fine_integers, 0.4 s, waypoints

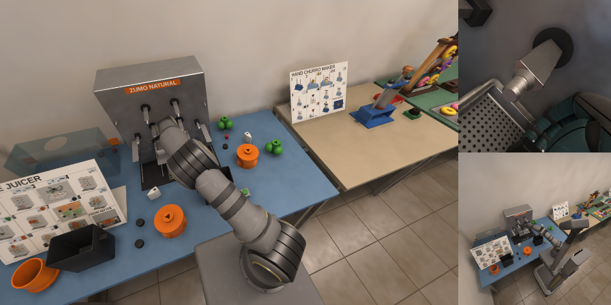R 655 177 169, 6 0 -100, 100 -2 6, 17, tips 12 24 104, 18 54 105, 3 54 105. Base. Camera 12 132 784, 60 -23 -77, -36 -93 0
65488,17704,16891,22089,21688,652,1729,1249,2440,10422,1753,5421,10515,309,5439,10474,0,0,0

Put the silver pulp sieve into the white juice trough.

65534,17664,18437,22088,21690,650,1715,1180,2463,10424,1750,5395,10515,309,5438,10574,0,-1,0
